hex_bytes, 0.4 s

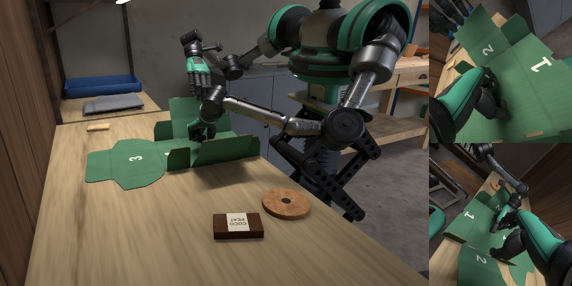R -44 247 976, -3 99 -12, 31 -11 -94, 63, tips 15 9 124, 21 85 125, 4 89 125, -12 91 122, -27 83 111. L -29 394 849, 1 100 0, 43 -1 -90, 27, tips 16 -18 106, 16 -76 107, 6 -44 74, -9 -40 66, -21 -39 59. Base. Camera 1241, 0 40 92, 100 1 0

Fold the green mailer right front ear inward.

99078A8618676F47C2B177FF88D80280076E80180173D80180173A8008067987FF81771B8D18087FD802B70800800800800800800800800800800800800800800800800802803
